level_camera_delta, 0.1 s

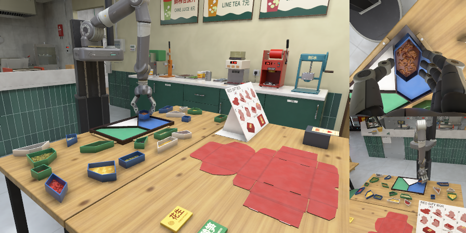R -195 382 1425, 2 100 1, 99 -2 15, 65, tips 0 -45 176, 30 43 178, 0 43 178, -30 43 178. Base. Camera 448, 1 28 96, 100 -2 0

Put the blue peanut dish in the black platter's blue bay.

R500500500500499500485t500510499i500494499m500494499r500494499 B500500500
